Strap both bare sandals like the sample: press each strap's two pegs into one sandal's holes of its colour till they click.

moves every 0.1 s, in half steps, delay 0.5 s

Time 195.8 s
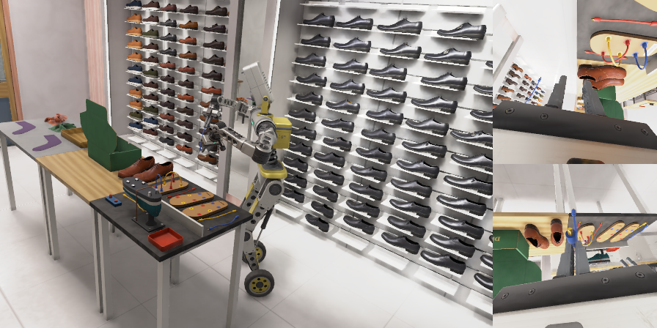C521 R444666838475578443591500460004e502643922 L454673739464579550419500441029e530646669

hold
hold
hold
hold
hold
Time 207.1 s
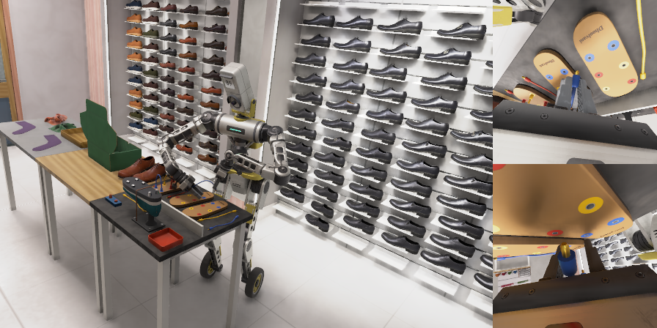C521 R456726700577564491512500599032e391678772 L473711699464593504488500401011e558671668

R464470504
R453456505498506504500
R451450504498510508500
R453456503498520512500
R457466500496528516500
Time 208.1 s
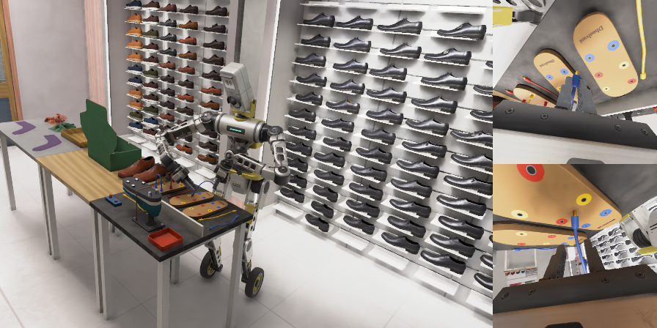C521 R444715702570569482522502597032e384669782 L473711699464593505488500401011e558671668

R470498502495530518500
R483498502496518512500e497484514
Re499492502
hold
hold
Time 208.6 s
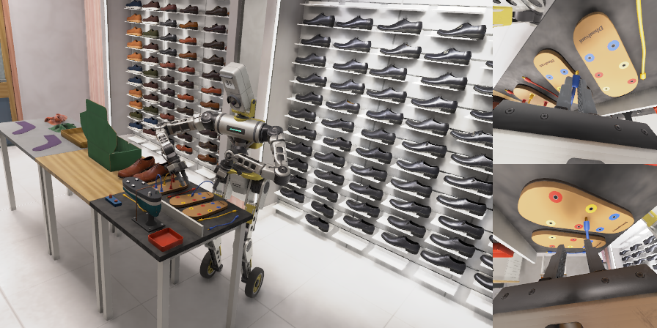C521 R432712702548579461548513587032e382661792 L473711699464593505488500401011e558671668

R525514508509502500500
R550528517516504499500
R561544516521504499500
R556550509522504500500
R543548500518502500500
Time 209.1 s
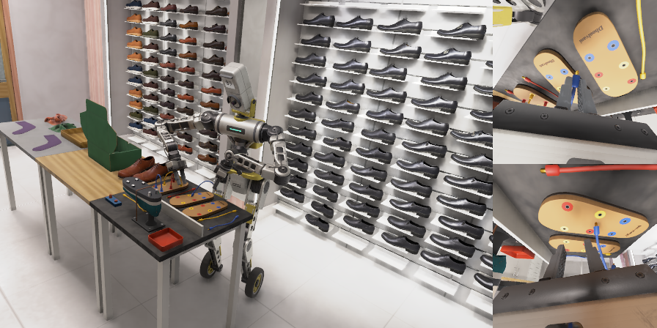C521 R429711702538581455556519581032e381659793 L473711699464593504488500401011e558671668

R528540494
R514530494
R510520494
R505512496
hold
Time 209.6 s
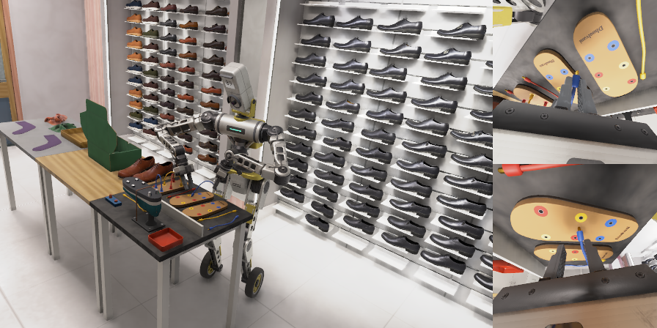C521 R441721705537587467559507581032e384668783 L473711699464593504488500401011e558671668

R500500500
hold
R500498500500502500467
hold
R500500500
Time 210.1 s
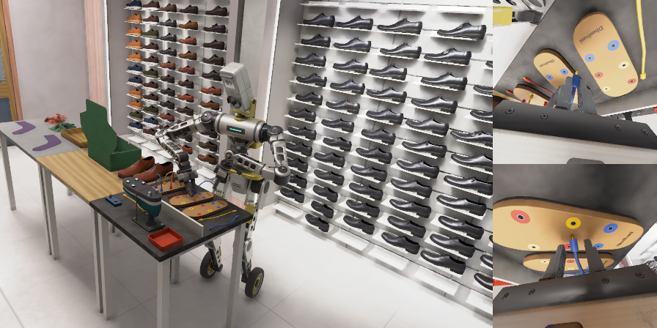C521 R444727703537588468559505581032e385671781 L473711699464593504488500401011e558671668

hold
hold
hold
R505480507495510493500 L491500504503506508500
R511460514487522486500 L482500509504510518500
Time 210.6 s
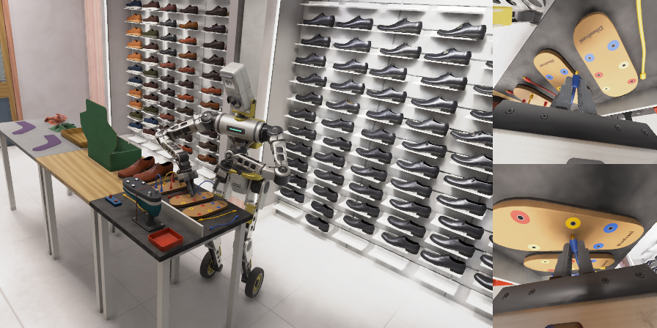C521 R444727703536587468559505580011e385671781 L473711699464593504488500401011e558671668

R513458523481528484500 L475502514506512523500
R516468526481530481500 L468506517506514523500
R517480529481530481500 L465512520506516523500
R517492532481530481500 L465518520506514523500
R518502530481530481500 L465526520506514523500
R519512528481528481500 L467534516506514523500
R514520521481526484500 L475540514504514522500
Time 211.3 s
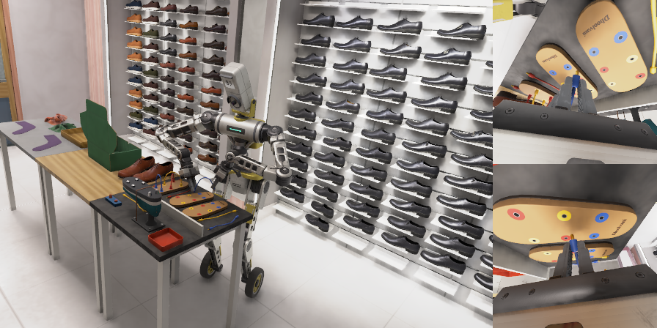C521 R447720707538580454572506570011e384668793 L469711701453588510481501402011e561674669

R510524516485524485500 L483542511503512520500
R504518509491516491500 L490528506502506513500
hold
R500500500
hold
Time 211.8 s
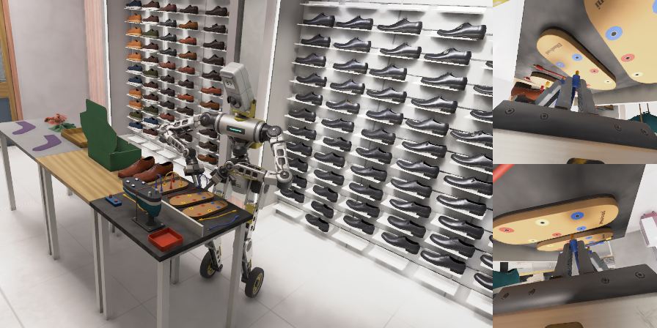C521 R451720715535563431588502547011e389670809 L460718705438575522467501406011e563680674

R500502500 L502502501
R500508500499500497500 L502508501501500498500
R499516502499500493500 L501514503504500497500
R499516502 L501516503
R499514502 L500514500
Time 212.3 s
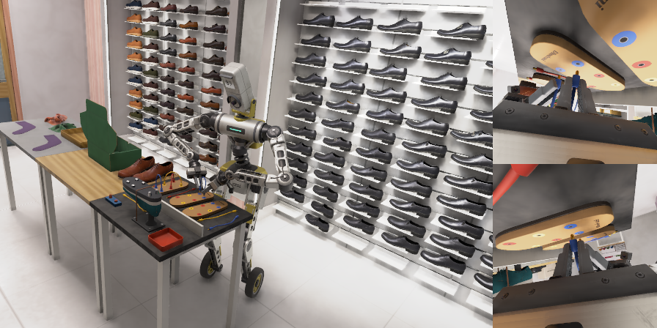C521 R452722716532558425592500539011e392673813 L458723707434570526464500407011e565682675

R500512500 L500512500
R500512500 L500510500
R499512502 L502512501
R499516502 L503514499
L503514499
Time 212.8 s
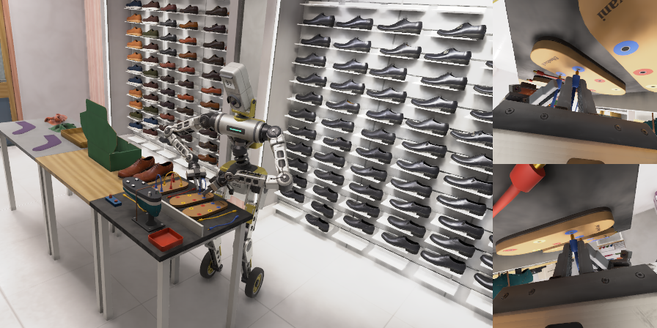C521 R452725716534556424592497539011e392674813 L458726707434571527464501407011e565683676

hold
hold
R498518504 L503518499500500496500
R498526504 L504526500
R498532504 L504532500
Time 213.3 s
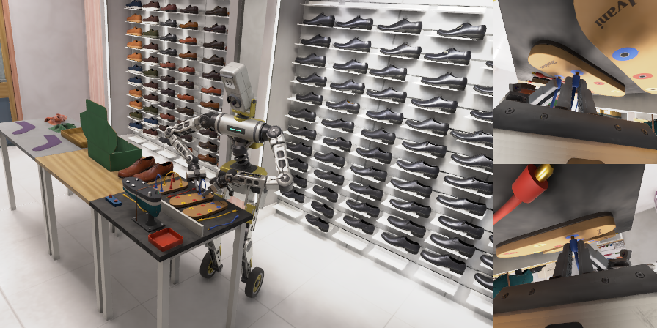C521 R452727716534555424592498539011e393675814 L458727707433570527464501407011e565684677

R497536505506500501500 L504538500
R497538505 L507538499499500493500
R497544505 L507544499
R496544507
hold
hold
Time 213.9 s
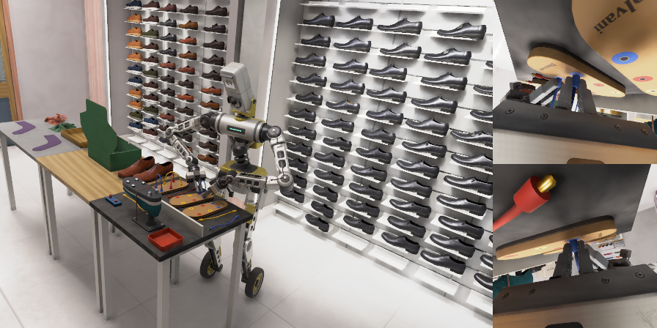C521 R452728716534554423592498539011e394675814 L458728707433569527464500407011e565684677

R498520504 L504520500
R499504502512502499515e484490483 L502504501501500489515
R499502502 L502500501
hold
R500502500
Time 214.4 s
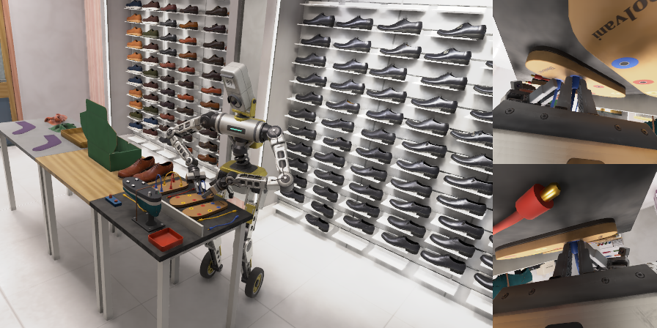C521 R452729716534552422592499540012e395676815 L458729707431568527463500407011e566685677

L500498500
R500500500 L501498498
R500494500 L504494497
R500472500 L512476495
R499450502 L523458491
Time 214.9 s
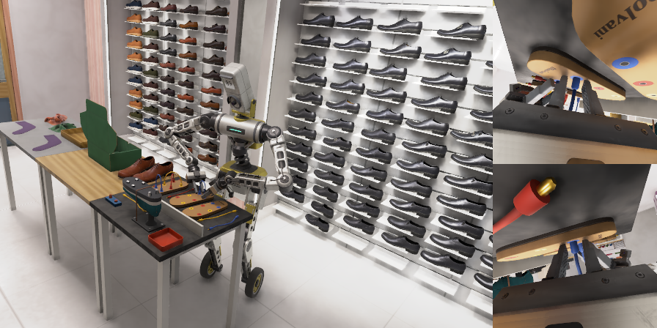C521 R452729716534555424592497539027e393675813 L458729707435571527463502407026e565685677

R499440502 L529450488
R499444502 L526452489
R500466500 L516470495
R500488500 L505490498
hold
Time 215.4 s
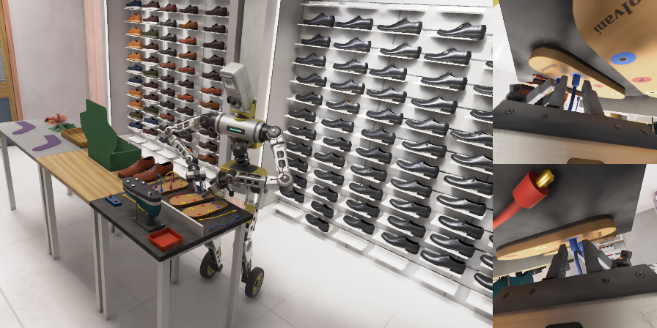C521 R452725716534556424592497539027e391672813 L460725706435571527463502407026e567682676

hold
hold
hold
R498502499502490513503
R495502497505480525500 L500500500
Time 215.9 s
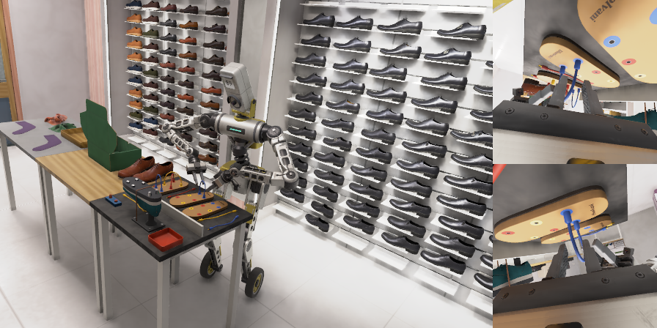C521 R452715717534556424592497539027e389667813 L464717704435571527463502407026e571678674

R489500494505476530500 L500500500
R489500494506476528500
R489500494506476528500
R488502494505476530500
R486502493505476530500
R486502493505476530500
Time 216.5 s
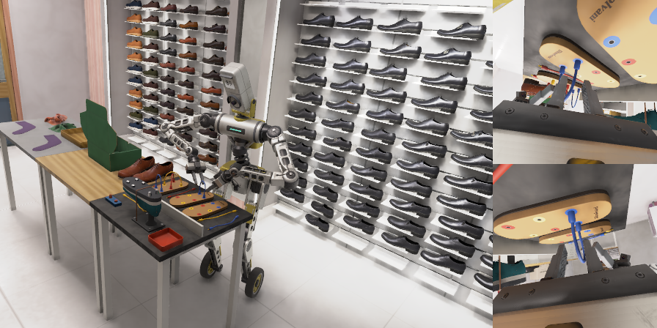C521 R451716716534563430587509549030e387665809 L464717704435571527463502407026e571678674

R486502493505476530500
R484502492505478530500
R482502491505478530500
R482502491505476530500
R482502491505476530500
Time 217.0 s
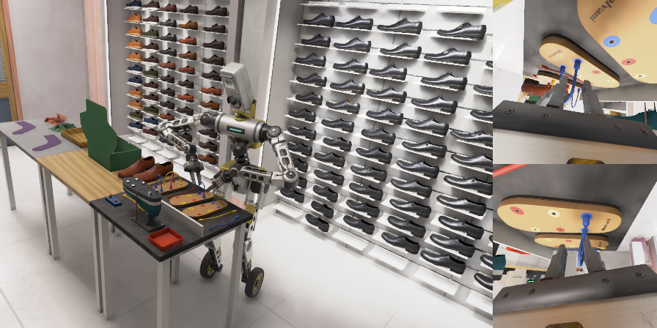C521 R447716714530574440569527567030e384664801 L464717704435571527463502407026e571678674

R482502491505478530500
R482502491505478530500
R480502490505476530500
R480504490505476530500
R480504490505478530500
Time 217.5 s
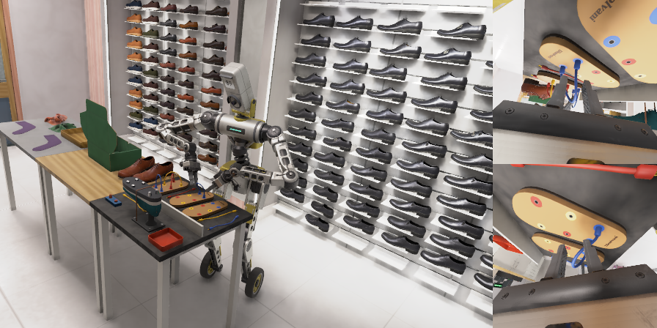C521 R443716712520584449544539581030e383666794 L464717704435571527463502407026e571678674

R482504491505478530500
R482504491506476528500
R480504490505476530500
R480506490505478530500
R482506491505478530500
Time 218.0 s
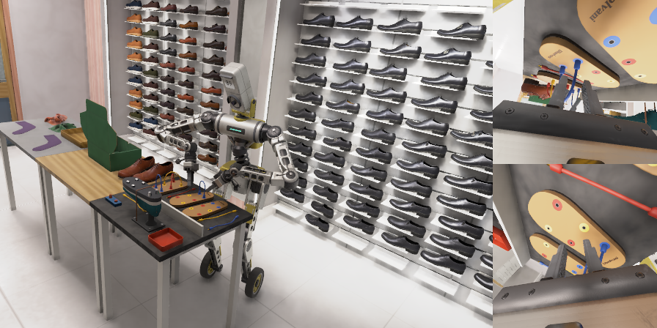C521 R438717710506589456514543589030e383667785 L464717704435571527463502407026e571678674

R482506491505476530500
R484506492505476530500
R484508492505478530500
R484508492505478530500
R484508492505476530500
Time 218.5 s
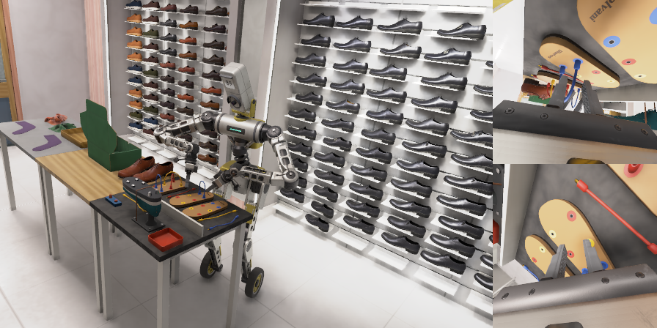C521 R433718707491591460483538591030e384667777 L464717704435571527463502407026e571678674

R486510493506476528500
R488510494505478530500
R489510494505478530500
R489510494505476530500
R489512494505476530500
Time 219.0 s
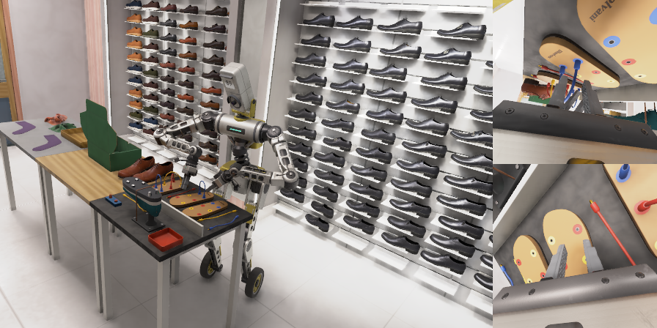C521 R429720705475588460454526585030e385668771 L464717704435571527463502407026e571678674

R491512495504478527500
R496508498502486517500
R500502500502496505500
hold
hold
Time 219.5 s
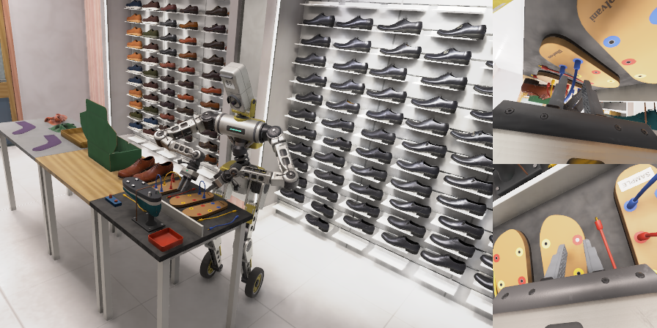C521 R425723703461581457433506574030e387669766 L464717704435571527463502407026e571678674

R478498520500496500495e483480529
R457500539500494500500
R445518537501492498500
R445538519501490498500
R456546502
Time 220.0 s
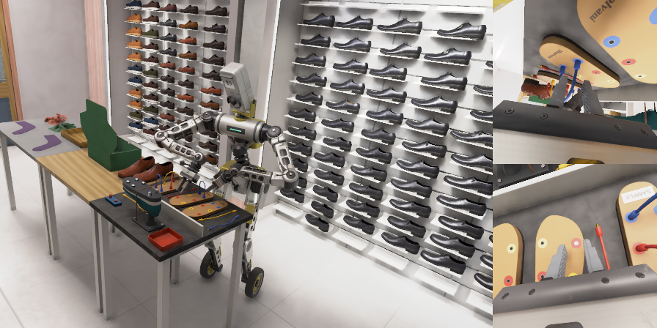C521 R425724703457579456428500570030e388669764 L464717704435571527463502407026e571678674

R474540493
R485530490
R491520491
R496512495
hold
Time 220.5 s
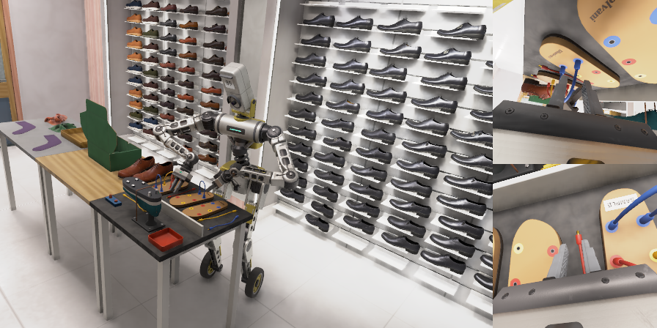C521 R413730709461579453424500565025e382663779 L464717704435571527463502407026e571678674

hold
hold
R500500500500500500475
hold
hold
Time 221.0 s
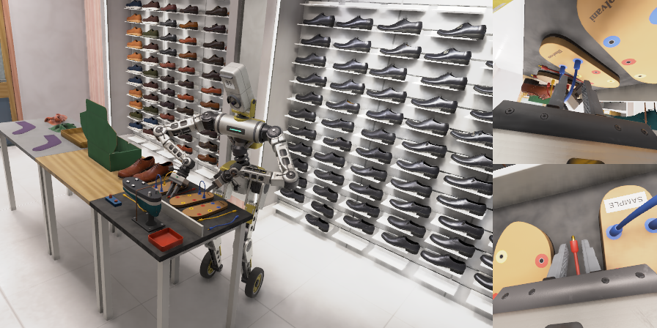C521 R410735707461579454424500565025e383665779 L464717704435571527463502407026e571678674

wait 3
R501478498 L498492499500498500506
R499452497 L499482497501498498500
R499424493500500496500 L497474496502496496500
R498408490500502491500 L496472495500494496500
R499398484499504481500 L492466494501494494500e485482485
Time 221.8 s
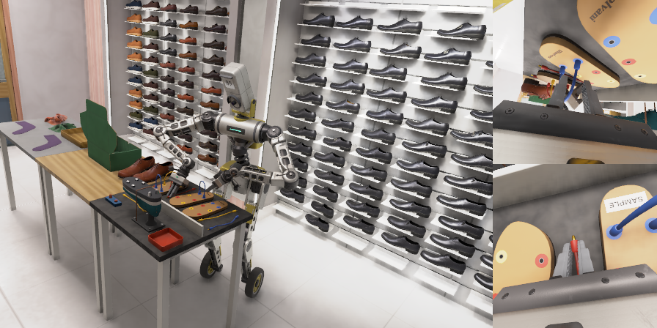C521 R410735707461579453424500565011e383665779 L464717704435571527463502407026e571678674

R499396479499506472500 L491460491503492495500e481478484
R498400474498508465500 L488456489504490493500
R499410472499510463500 L487454486505488491500
R498424470499512463500 L482456482503488490500
R499436468497512462500 L481460481504488488500
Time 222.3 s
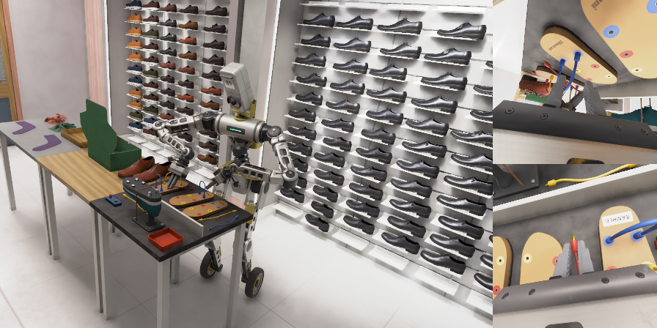C521 R410715705466582454425506566011e380656781 L464711703436573525467504406032e568675672

R499448468497512462500 L477466479506486489500
R499460468496514464500 L478474477506486489500
R500474466496516464500 L476484476504486488500
R500488466498516465500e499496493 L474490475504486488500
R499500468497518467500 L474498475504486488500
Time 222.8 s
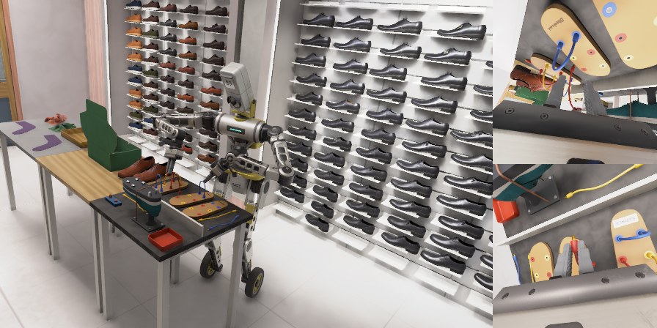C521 R410692697490588454437530572011e378646785 L460699699440577521478509403032e561670667

R497508467497518467500 L477506475503486490500
R499520468497520467500 L478516477503486490500
R498530470496520469500 L478522477506486489500
R499540472498522470500 L478530477506486489500
R498548474498522470500 L479536480504486488500
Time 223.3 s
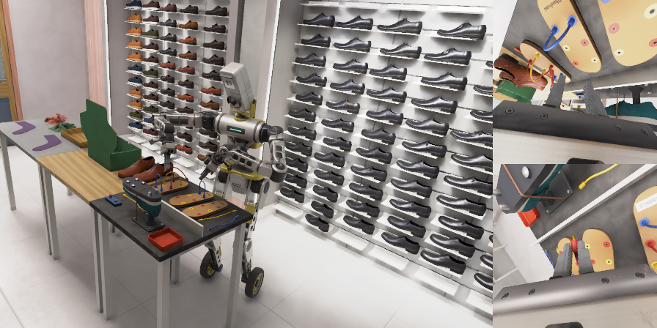C521 R409686689511587451461549578011e378645783 L453695693446582517492515401032e551666665

R498554478499520472500 L482542482503486490500
R499554484497520476500 L485544485503488490500
R500550487498518478500 L489542490504490493500
R500546491498514483500 L493536492503492495500
R499538493500510487500 L496530495502494496500
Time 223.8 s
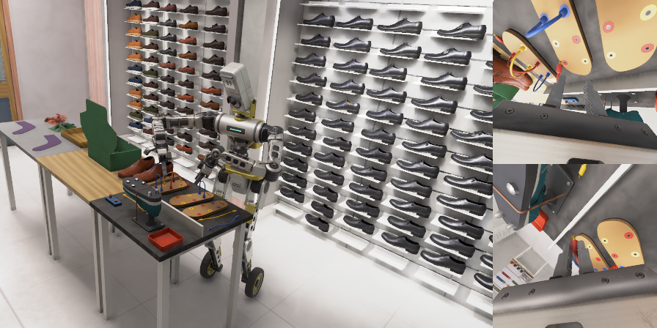C521 R409695680526580446493558581011e379650781 L447701687452587514506519402032e543667666

R500528496500508491500 L497522496500496496500
R499518497500506496500 L499514497
R500512500499504497500 L498508499501498498500
R500506500
R500502500501500498500
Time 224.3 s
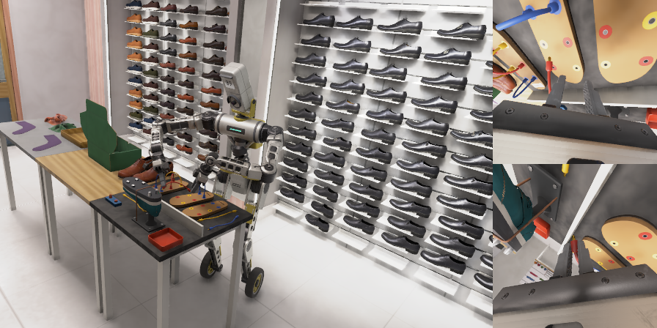C521 R409708677532573440515558580011e380657781 L445712684457589513516521404032e539670668

L500500500
hold
hold
hold
hold
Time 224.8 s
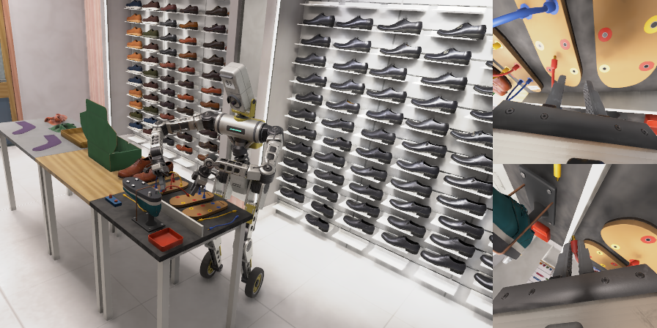C521 R409711677533572439519558579011e381658781 L444714684458590512518521404032e539671669

L486508522503500495500
L472518544506500488500
L465532550508500484500
L467542542508500484500
L475544530506500488500
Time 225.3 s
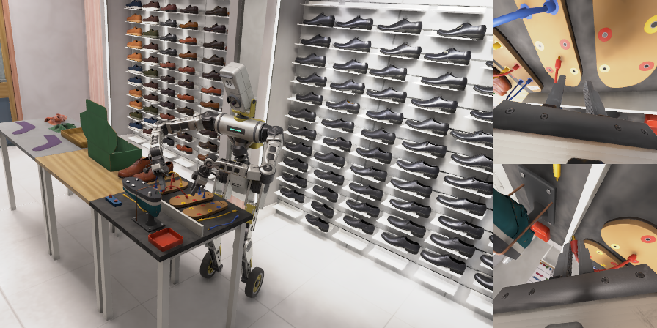C521 R409711677533573440519557579011e381658780 L444714684458590512518521404032e539671669

L484536519
L490528511
L493520505e491502504
L496512503
hold
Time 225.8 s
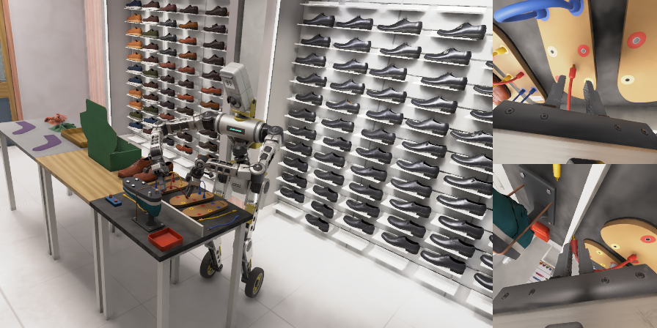C521 R409711677533573440519557580011e381658780 L437722694469593518521525405032e525673674

L500500500
hold
L500500500500500500467
hold
hold
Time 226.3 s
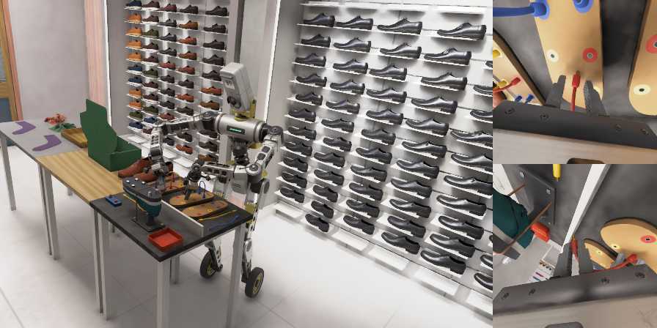C521 R409711677533573440519557580011e381658780 L435727696470594518521525405032e523674676

hold
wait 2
R498482495500506496500 L495472497499502502500
R498462490499514493500 L487440495497506505500
R498444487499520488500e495476502 L481414493496510507500
R498436487499524484500 L480402492495510509500
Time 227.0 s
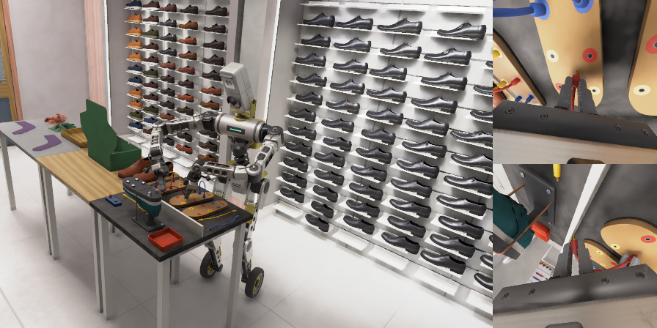C521 R409711677533573440519557579011e381658780 L435727696470593518521525405011e523674676

R498434490501528480500 L481396493495512513500
R502436496501532480500 L483400493495512513500
R506444501501532480500 L488410494495514513500
R507454504499532479500 L491424495495514513500
R509466509499532479500 L496440495495514513500
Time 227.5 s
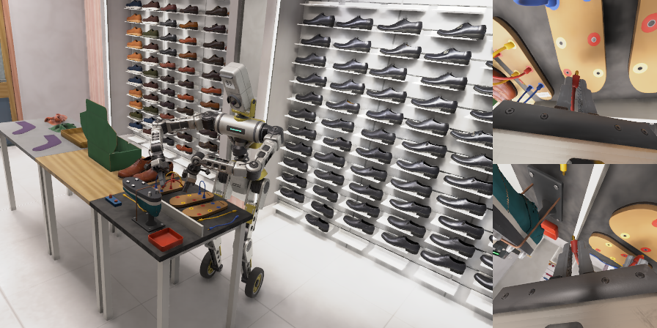C521 R408700674530570435535555576011e380655781 L432711694466592518514524404011e521667673

R511474514499532479500 L499454497495512513500
R512486520499532479500 L504468497494512515500
R515496523499532479500 L507482499494514515500
R517508527500532478500 L511496501495514513500e528506490
R518518530502532479500 L514510503495514513500
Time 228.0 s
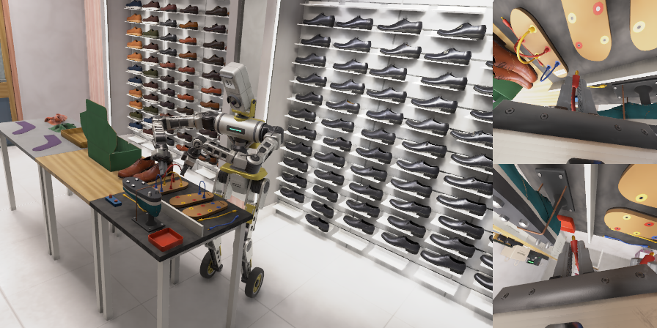C521 R410687675522565428564546561011e379651785 L429689693457588519499520402011e521659670

R519532533502532479500 L519524503494512512500
R520540535499534479500 L522538505495512513500
R518554539499534479500 L526552507495514513500
R520564540501532480500 L528566508495514513500
R522574541501532480500 L529580509495514513500
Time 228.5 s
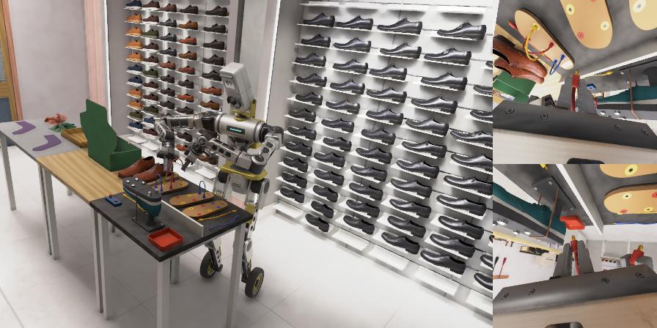C521 R413686681512562422587532539011e379652791 L431685693448583520485514402011e527660668

R521582542499532479500 L531590509495512513500
R519588541499530479500e516540513 L533594510494512511500
R517586536500526482500 L531592509494510511500
R513572527500520487500 L525578508497508510500
R510554521500516491500 L520560506499506506500
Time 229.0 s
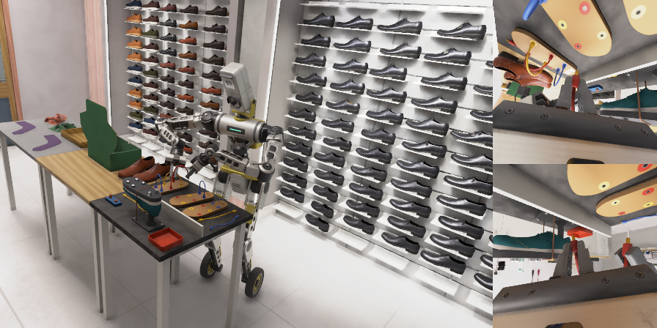C521 R419701692500561421598515511011e381659796 L438700695441577523472507404011e540671669

R503530511 L510532503
hold
L500500500498500499500
hold
hold
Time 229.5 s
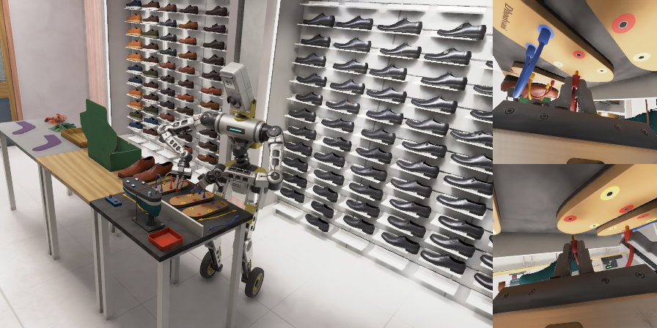C521 R423721700491562422599500489011e386669799 L445721697436573526463501407011e552682674

R499506502501500503500 L501506498500500504500
R499514502503500504500 L501514498501500507500
R499516502 L503516499500500504500
R500514500 L500514500
R500512500 L500512500
